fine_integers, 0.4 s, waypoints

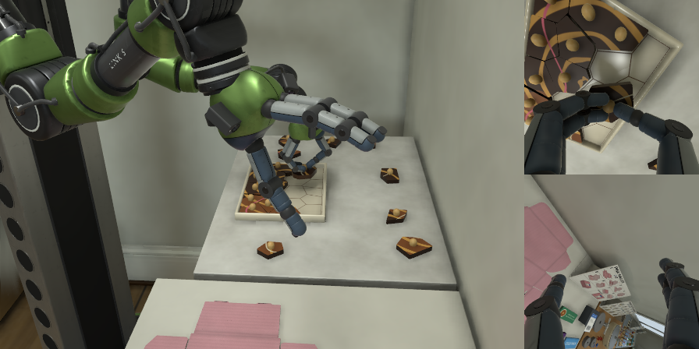R 775 -233 418, 85 -1 -53, 53 1 85, 126, tips 0 -75 146, 12 74 147, -12 74 147. L 385 374 54, -3 -4 -100, 64 77 -5, 5, tips 0 11 128, 12 -12 130, -12 -11 130. Base. Camera 1006 -660 687, -52 71 -47, 82 57 -4
77480,-23276,41781,16051,16057,8789,12610,0,-7488,14558,1151,7369,14671,-1151,7369,14671,38509,37387,5394,-10692,-29412,755,505,0,1088,12781,1152,-1164,13045,-1152,-1090,12978,0,0,0

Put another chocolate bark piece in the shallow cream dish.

77470,-23321,41768,16052,16052,8782,12610,0,-7483,14560,1151,7361,14675,-1152,7361,14675,35261,39405,4523,-13423,-28285,492,0,0,820,12673,1151,-773,12861,-1151,-805,12884,-19,-85,-7
